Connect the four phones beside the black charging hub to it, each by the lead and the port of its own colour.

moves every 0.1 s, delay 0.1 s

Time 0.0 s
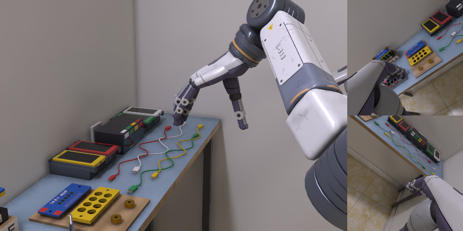C518 R609589525500600500406500535096t515488623i521606624m504606625r487607622l472604602e701533475 L516564439500600500594500466096t515512623i521394624m504394625r487393622l472396602e549553357

hold
Rm500498500
Ri498500500m500481499r500489501l500498501
Ri496500500m500456485r500458494l502476507
Ri495500500m502445462r502437467l506446496
Rm502459456r503450448l507439468
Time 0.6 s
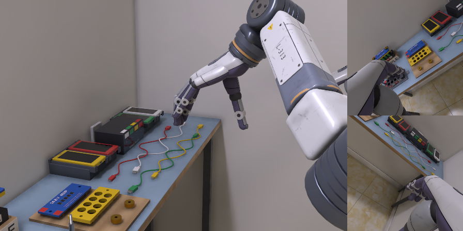C518 R609589525500600500406500535086t515488623i518605624m504572617r487576620l473589608e701533475 L516564439500600500594500466096t515512623i521394624m504394625r487393622l472396602e549553357

Ri498500500m502483469l505462455
Rl501489465
Rm500499494l500500486
Rt500501500i500499500m500500496r500501495l500501494
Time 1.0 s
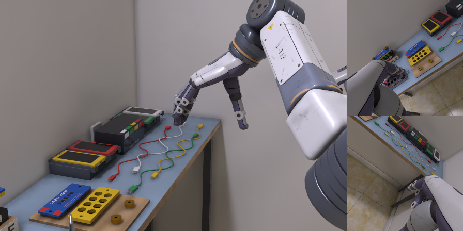C518 R609589525500600500406500535072t515488623i515605624m506544578r490540571l478538564e701533475 L516564439500600500594500466096t515512623i521394624m504394625r487393622l472396602e549553357

Rt500512501i500489501 L505489498
Rt500514501i500488501 L512472496
Rt500513499i500485495r500500499 L518458494
Rt500511493i500486488 L520454494
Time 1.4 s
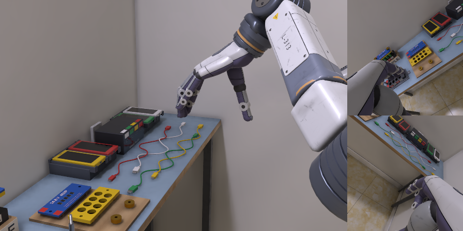C518 R609589525500600500406500535054t515500624i516594625m506544575r490541566l478539560e701533475 L519558438500600500594500466096t515512623i521394624m504394625r487393622l472396602e551551357

Rt500513485i500487484 L520455494e525470505
Rt501510485i501490488 L519455494e532465504
Rt501511489i501490494 L519454493e537463504
Rt501511495i501490498 L520454493e540466509
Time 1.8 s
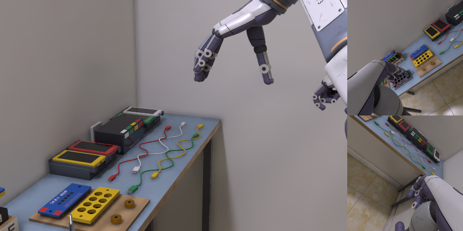C518 R609589525500600500406500535030t516515609i516576608m506544575r490540566l478539560e701533475 L527540436500600500594500466096t515512623i521394624m504394625r487393622l472396602e561539359

Rt501509498i501489500 L519454494e541474516
Rt501510499i501495500 L518455494e543483527
Ri501496500 L513468496
Rt500501500i500499499 L507486498
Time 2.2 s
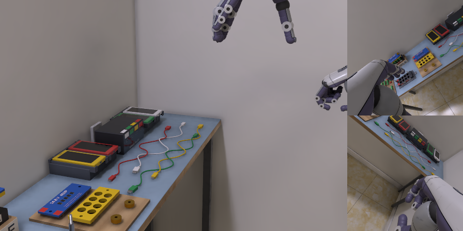C518 R609589525500600500406500535013t517527606i518566608m506544574r490540566l478539560e701533475 L534522433500600500594500465096t515512623i521394624m504394625r487393622l472396602e577529365

Rt500500499i501491497m500500498r500500498l500500498
Rt500499500i500499500m501500500r500499500l500500499
Rt501504498i501495498m500500499r500500499
Rt500501500i499502501m500500501r500500501 L500499500
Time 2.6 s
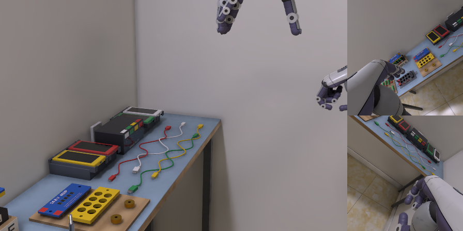C518 R609589525500600500406500535009t517529606i518561607m507543574r490540566l478539559e701533475 L535520433500600500594500465096t515512623i521394624m504394625r487393622l472396602e581528368

R500495500t500501501i499502501e500495500 L500495500e500495501
R500487500e500487500 L500487500e500487500
R500478500e500479500 L500479500e501480502
R500500500e500495501 L500500499e491494489
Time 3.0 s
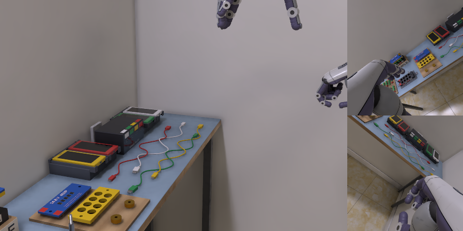C518 R609585525500600500406500535008t518530606i518563608m506543574r490540566l478539559e701531475 L535517433500600500594500466096t515512623i521394624m504394625r487393622l472396602e581526368

Re500509500 Le499509499
hold
R499498501
hold
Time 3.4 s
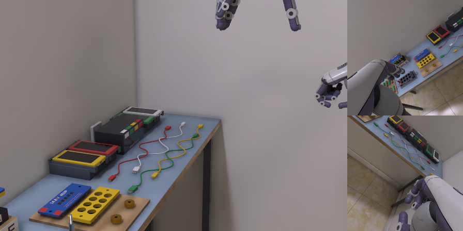C518 R609587525500600500406500535008t518530607i518563608m506543574r490540566l478539559e701531475 L534519433500600500594500466096t515512623i521394624m504394625r487393622l472396602e581526368

L501499499
R499501499
R496502499499499502500
R491502497498499505500e499500502
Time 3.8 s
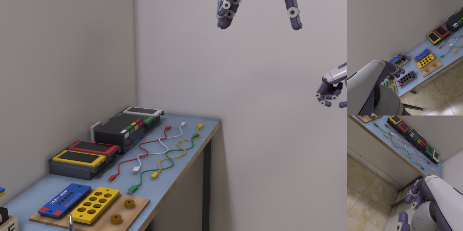C518 R609586525500600500406500534008t518530607i518563608m506543574r490540566l478539559e701531474 L535518432500600500594500466096t515512623i521394624m504394625r487393622l472396602e582526368

R485501494497498508500e496499503
R478500492496498510500e494498504
R473500491495498513500e494501506
R469500493494500516500e493501507
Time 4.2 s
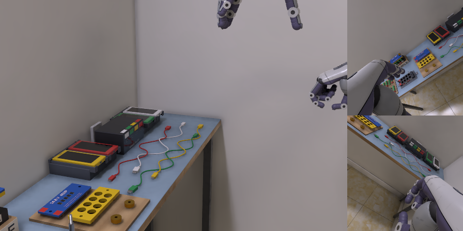C518 R602587522489599496406491532008t518530607i518563608m506543574r490540566l478539559e700531476 L535518432500600500594500466096t515512623i521394624m504394625r487393622l472396602e581526368

R468500496493502518500e492501508
R469500500493506519500e492501510
R470501506494510519500e492502510
R474504512494514517500e491503510
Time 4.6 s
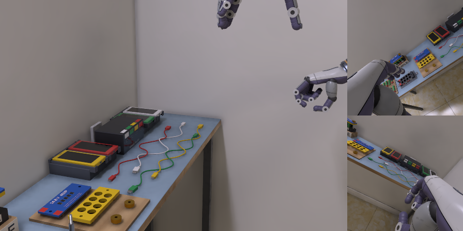C518 R588586521465593489412471538008t518530607i518563608m506543574r490540566l478539559e697531479 L535518433500600500594500466096t515512623i521394624m504394625r487393622l472396602e581526368

R480508519494518515500e490503511
R487515525494521511500e490503511
R495522529494524506500
R503531529493526501500e489504511
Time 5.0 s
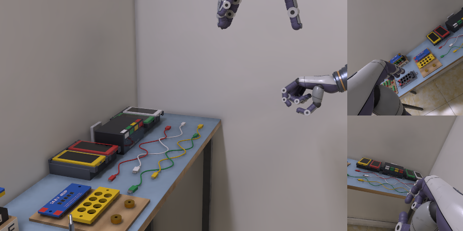C518 R581590529446584494431460560008t518530607i518563608m506543574r490540566l478539559e693531483 L535518433500600500594500466096t515512623i521394624m504394625r487393622l472396602e581526368

R512537528493527497500e490504511
R520543524492526492500e491504510
R526546518491524488500e491504509
R530547511491522486500e491503508
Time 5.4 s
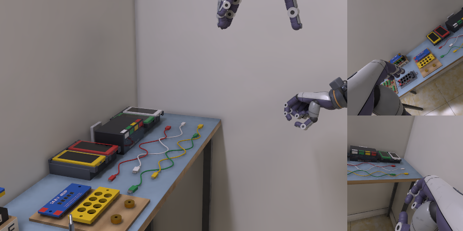C518 R587605540451587503455471584008t518530607i518563608m506543574r490540566l478539559e689533488 L535518433500600500594500466096t515512623i521394624m504394625r487393622l472396602e581526368

R531544504491519485500e491503507
R531540499491516485500e492502506
R528534496491513485500e493502505
R524527494493510487500e494501504
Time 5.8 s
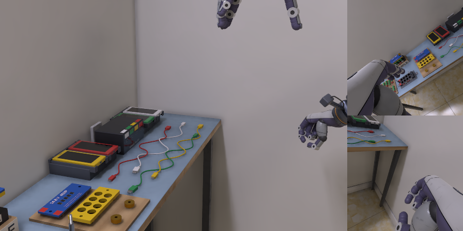C518 R600623541469595501474490596008t518530607i518563608m506543574r490540566l478539559e686535491 L535518433500600500594500466096t515512623i521394624m504394625r487393622l472396602e581526368

R518520494494507491500e495501502
R511511496496504494500e497500501
R505505498e498500501
Re499499500
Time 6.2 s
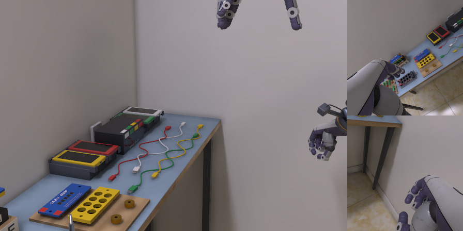C518 R606630539480598496482500598008t518530607i518563608m506543574r490540566l478539559e685536492 L535518433500600500594500466096t515512623i521394624m504394625r487393622l472396602e582526369

hold
hold
hold
B502500501
B508500506
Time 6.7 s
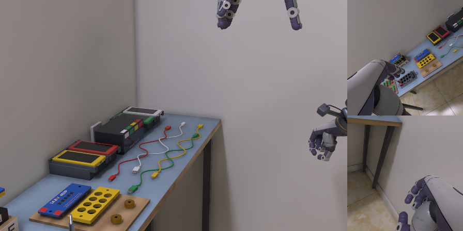C518 R606630539481598496482500598008t518530607i518563608m506543574r490540566l478539559e684535492 L535518433500600500594500466096t515512623i521394624m504394625r487393622l472396602e582526368

B519500514
B531500522
B543499529
B551498535
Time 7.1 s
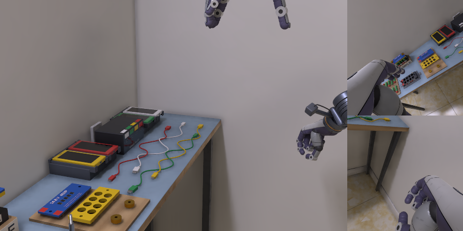C518 R594630539480598496478500598008t518530607i518563608m506543574r490540566l478539559e673535496 L527518430499600500595501469096t515512623i521394624m504394625r487393622l472396602e575526368

B558496540
B562494542
B564493544
B564490545
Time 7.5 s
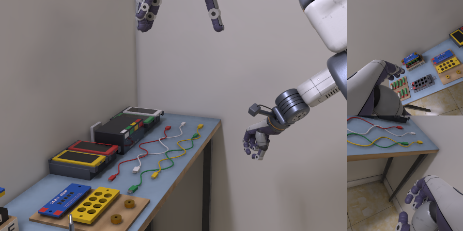C518 R552630540482598493467500594008t518530607i518563608m506543574r490540566l478539559e636535506 L498518425500600500598500480096t515512623i521394624m504394625r487393622l472396602e553526368

B563487544
B558487541
B551487537
B543487532
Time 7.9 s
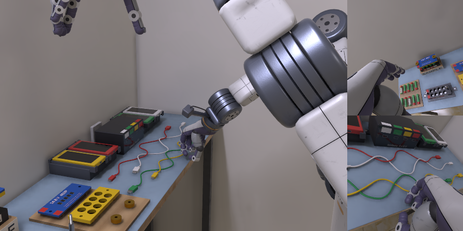C518 R506630539483598491454500589008t518530607i518563608m506543574r490540566l478539559e594535516 L467518417500600500600500494096t515512623i521394624m504394625r487393622l472396602e530526369

B534489525
B522493518
B508497510
hold
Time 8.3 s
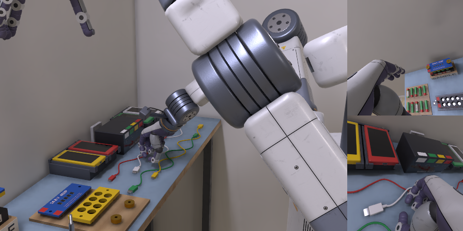C518 R479630537484598489447501585008t518530607i518563608m506543574r490540566l478539559e569535521 L450519412500600500600500502096t515512623i521394624m504394625r487393622l472396602e518526369

hold
hold
hold
hold
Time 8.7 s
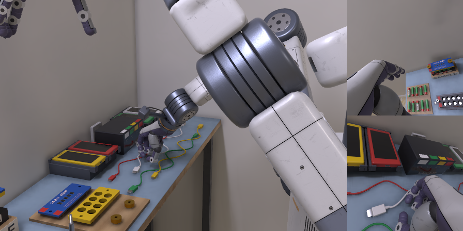C518 R480630536483598489447500585008t518530607i518563608m506543574r490540566l478539559e569535521 L452518411500600500600500502096t515512623i521394624m504394625r487393622l472396602e518526369

hold
hold
hold
hold
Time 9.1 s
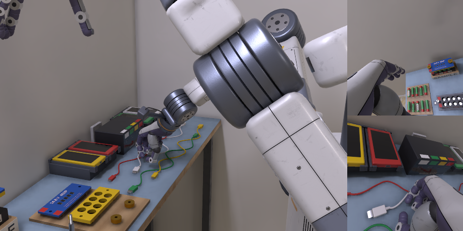C518 R479630536483598489447500585008t518530607i518563608m506543574r490540566l478539559e569535521 L451518411500600500600500502096t515512623i521394624m504394625r487393622l472396602e518526369

hold
hold
R498492498500495500500t500502499i500499499e508502501
R496486496500490500500t501505498i501496498m500500498r500500498l501501499e514504503
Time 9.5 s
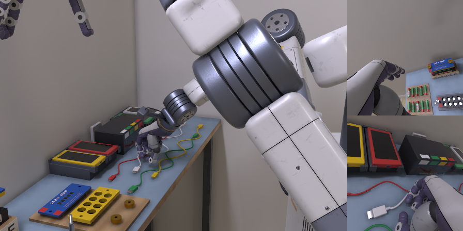C518 R479630536483598489447500585008t518530607i518563608m506543574r490540566l478539559e569535521 L451518411500600500600500502096t515512623i521394624m504394625r487393622l472396602e518526369

R496487495500485500500t500502499i500498499m500500499r500500499l501500500e514504503
R496494495500482500500t500504499i500496499m500500498r500500498l500500499e509503502
R496499495500480500500t500498501i500502501m500500501r500500501l500500501e506503502
R496499495500480500500m500500502
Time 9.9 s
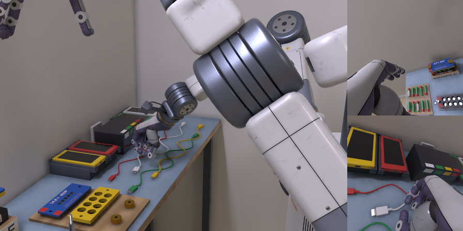C518 R478626534486598487433500574003t518534605i518560606m506543573r490540565l479539559e573537522 L451518411500600500600500502096t515512623i521394624m504394625r487393622l472396602e518526369

R496499496500481501500t500497501
R496499496500481500500
R496499496500480500500
R496500495500480500500
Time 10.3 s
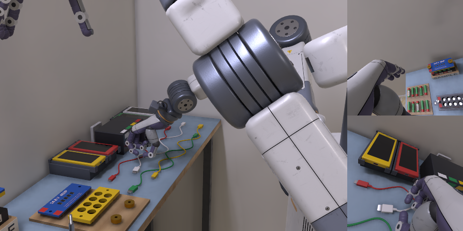C518 R476625532490598483416500554006t518532606i518563607m506543574r490540566l479539559e576541525 L451518411500600500600500502096t515512623i521394624m504394625r487393622l472396602e518526369

R496500495500480500500
R496500495500481500500
R497499497500487500500
hold
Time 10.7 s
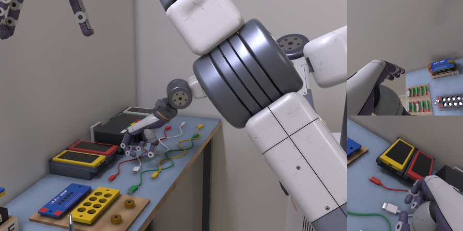C518 R475625530494598481404500529007t518532606i518563607m506543575r490540566l479539559e580554532 L451518411500600500600500502096t515512623i521394624m504394625r487393622l472396602e518526369

hold
R500500500
hold
R500503500
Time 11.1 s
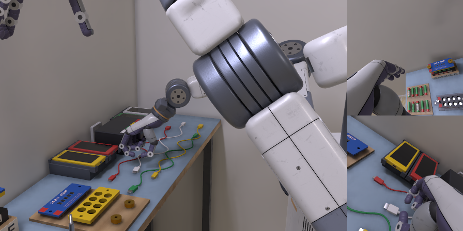C518 R474625530495598481403500524007t518532606i518563607m506543575r490540566l479539559e580556533 L451518411500600500600500502096t515512623i521394624m504394625r487393622l472396602e518526369

R500508501
R501513502
R501514502500501500500
R500514501
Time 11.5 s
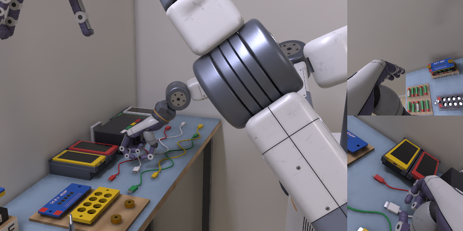C518 R474628531495598481403500525007t518532606i518563607m506543575r490540566l479539559e579557534 L451518411500600500600500502096t515512623i521394624m504394625r487393622l472396602e518526369

R500513499
R500513498
R500511499
R500509500
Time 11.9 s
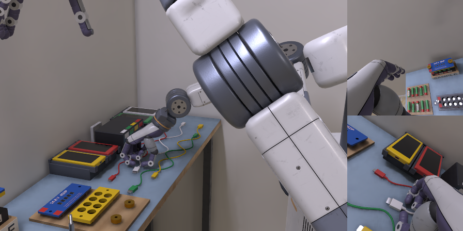C518 R474633530495598481403500525007t518532606i518563607m506543575r490540566l479539559e578558534 L451518411500600500600500502096t515512623i521394624m504394625r487393622l472396602e518526369

hold
hold
Ri499500501
Rt500504501i500496501
hold
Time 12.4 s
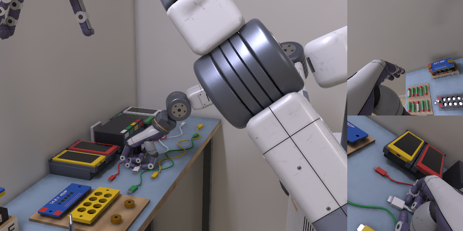C518 R474635530495598481403500525006t518532606i518563607m506543575r490540566l479539559e577558535 L451518411500600500600500502096t515512623i521394624m504394625r487393622l472396602e518526369

Ri501495500
R500503500500500500500t499502500i500495500
Ri500495500
Rt499497500i500495500
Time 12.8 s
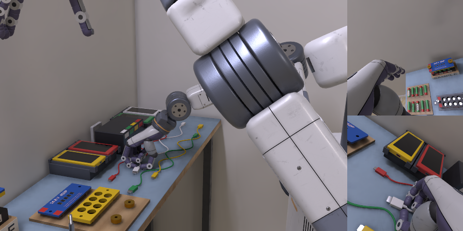C518 R474634530495598481403500525000t518535606i519557608m506543575r490540566l479539559e577558535 L451518411500600500600500502096t515512623i521394624m504394625r487393622l472396602e518526369

Rt500500499i500498499m500500499
Rt501504499i501497498m500500497r500500497l500500498
R501503500t501507498i501495497
Rm500500497r500500497l501500497
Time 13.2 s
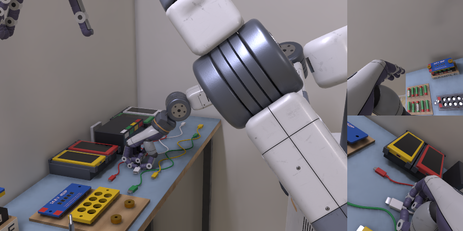C518 R474635530494598481403499525000t518536605i519554607m506543573r490540565l479539559e577558535 L451518411500600500600500502096t515512623i521394624m504394625r487393622l472396602e518526369

Rm500500497r500500497
Rt500505498i501495498m500500497r500500497l501501498
Rm500500497r500500497l500500498
Rm500500497r500500497l500500498
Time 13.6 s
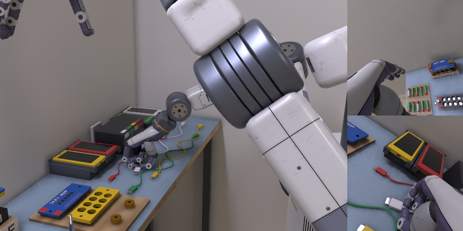C518 R474635530494598481403499525000t518537605i519553606m507544569r490540561l479540556e577558535 L451518411500600500600500502096t515512623i521394624m504394625r487393622l472396602e518526369

Rt501506498m500500497l500500498
Rm500500497r500501497l500501498
R500499500
R500495500m500501498l500501498
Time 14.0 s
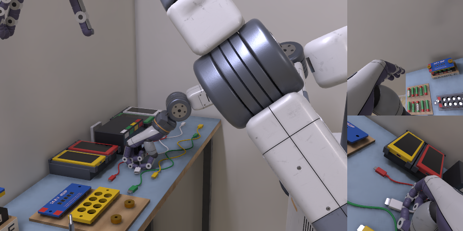C518 R474635530494598481403499525000t518537605i519553607m507544566r491540558l479540553e577558535 L451518411500600500600500502096t515512623i521394624m504394625r487393622l472396602e518526369

R500490501t500505498m500501498r499501499
R500486502500501500500t500503499i500497499l500501499e503493497
R501482504500505500500t500502499i500498499m500500501r499502500
R501481507500511500500r500501501l500500501
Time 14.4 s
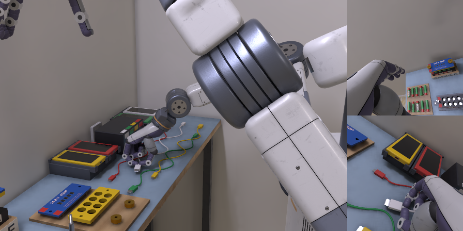C518 R474632531495598481403500526000t518538605i519553607m507545563r490541556l478541551e578557534 L451518411500600500600500502096t515512623i521394624m504394625r487393622l472396602e518526369

R502485509500516501500m500500502
R502491509500519501500r500500501l501499502
R501495509500521501500
R501497509499521501500
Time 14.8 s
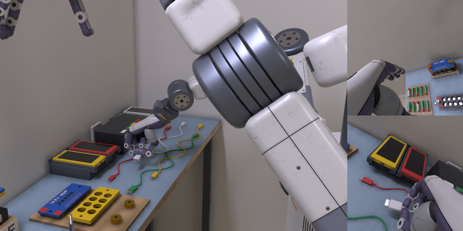C518 R475626534490598482410499544000t517537606i519553607m507544565r490542558l478541552e578547529 L451518411500600500600500502096t515512623i521394624m504394625r487393622l472396602e518526368

R501498509499521501500e489480486
R501499510499521501500e494491493
R501499510500522501500e494496497
R501499510500522501500e493497498
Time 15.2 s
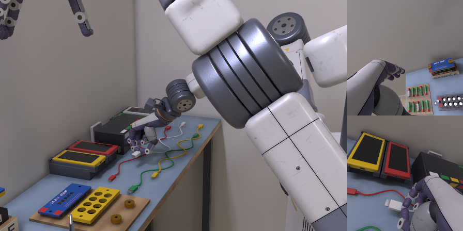C518 R475625537485598485426499567000t517537606i519553607m507544565r490542558l479541553e573538523 L451518411500600500600500502096t515512623i521394624m504394625r487393622l472396602e518526368

R501499509500522501500e492498499
R501500509499521500500e491499499
R501500510499521500500e490499499
R501500510499521501500e489498499
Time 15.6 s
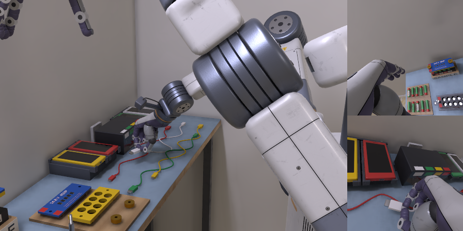C518 R476624541480597490449498586000t517537606i519553607m507544565r490542558l479541553e570537522 L451518411500600500600500502096t515512623i521394624m504394625r487393622l472396602e518526369

R501500509500521501500
R502500509500521501500
R501500509500521500500
R501501510499521500500
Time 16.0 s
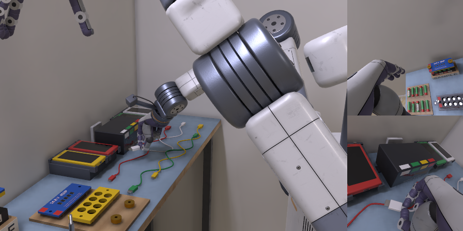C518 R476624545477597496475498597000t517537606i519553607m507544565r490542558l479541553e566536522 L451518411500600500600500502096t515512623i521394624m504394625r487393622l472396602e518526369

R501501510499521501500e482498497
R501501509499521501500
R500500509500521501500
R500500509500521500500
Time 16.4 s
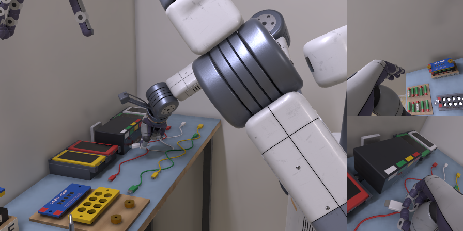C518 R477625550475597502504499600000t517537606i519553607m507544565r490542558l479541553e559536522 L451518411500600500600500502096t515512623i521394624m504394625r487393622l472396602e518526368

R500500509500521500500
R500501510499521500500
R499503510499520501500
R498505510500518501500e480504498
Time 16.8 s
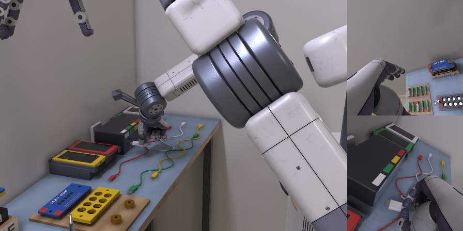C518 R477625553476597508533500595000t517537606i519553607m507544565r490542558l479541553e552537521 L451518411500600500600500502096t515512623i521394624m504394625r487393622l472396602e518526368

R498504507500511500500e486502497
R499502503500504500500
hold
hold
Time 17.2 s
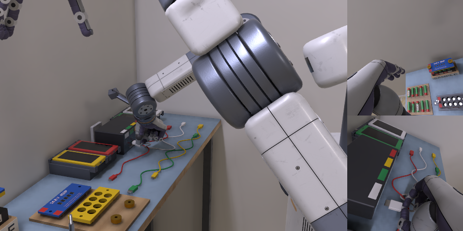C518 R476626556477597512548500588000t517537606i519553607m507544565r490542558l479541553e546538521 L451518411500600500600500502096t515512623i521394624m504394625r487393622l472396602e518526369

hold
R498498501
R496497502500500501500
R495497502
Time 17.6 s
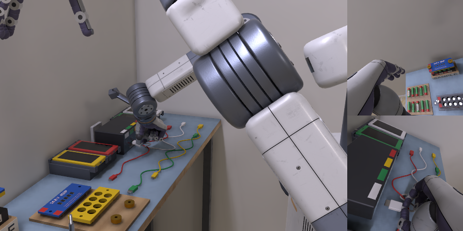C518 R476626556477597512548501588000t517537606i519553607m507544565r490542558l479541553e546538521 L451518411500600500600500502096t515512623i521394624m504394625r487393622l472396602e518526369

R495499502
R495500502
R495500502
R494500501
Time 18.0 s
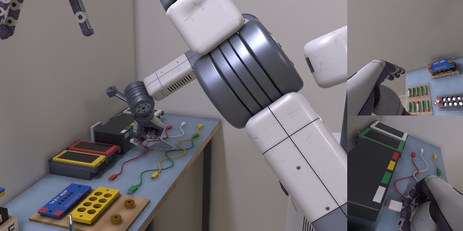C518 R474625557476596512548501588000t517537605i519553607m507544565r490542558l479541553e545538521 L451518411500600500600500502096t515512623i521394624m504394625r487393622l472396602e518526369

R494500501
Rt501503499i501497499m500500501r500500501
Rt502504499i501496498r500499500
Ri501495498m500500499r500500499l500501499
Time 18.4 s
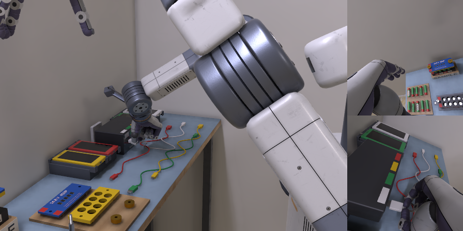C518 R473625558476596512548501588000t517537605i519553607m507544565r490542558l479541553e544539521 L451518411500600500600500502096t515512623i521394624m504394625r487393622l472396602e518526369

Rt502505498m500500498r500501498l500501498
Rt502506498i501494497
Rt502507497i501493496m500501498r500501498
R496501501500503500500
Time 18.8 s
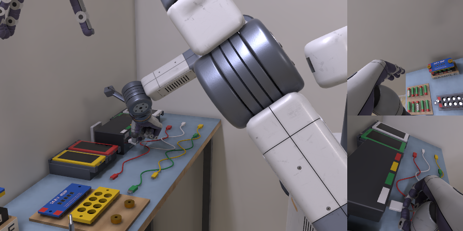C518 R473625558476596512548501588000t517538606i519553608m507544564r490543557l478542552e544539521 L451518411500600500600500502096t515512623i521394624m504394625r487393622l472396602e518526369

R492501500500509500500
R490501500500511500500
R488500501500509500500
R488500503500506500500
